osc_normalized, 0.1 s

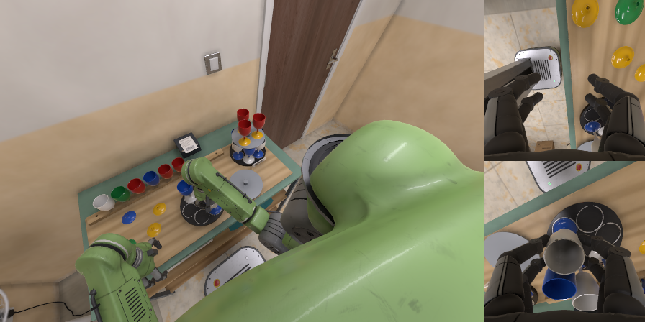R 379 -85 948, 2 -2 -100, 37 93 -1, 40, tips 19 -28 146, 18 28 145, -18 29 146, -18 -28 145. L 286 183 960, 0 0 -100, 99 -12 0, 73, tips 18 44 147, 18 -44 146, -18 -45 147, -18 44 146. Base. Camera 89 -41 1620, 47 -33 -82, -57 -82 0

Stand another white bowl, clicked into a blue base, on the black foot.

[-0.001, 0.000, 0.011, 0.000, 0.000, 0.000, 0.69, 0.005, -0.082, 0.026, 0.000, 0.110, 0.042, 0.000, 0.115, 0.043, 0.000, -0.108, 0.039, 0.000, 0.000, 0.000, 0.000, 0.000, 0.000, -0.15, 0.000, 0.000, 0.000, 0.000, 0.000, 0.000, 0.000, 0.000, 0.000, 0.000, 0.000, 0.000, 0.000, 0.000, 0.000]
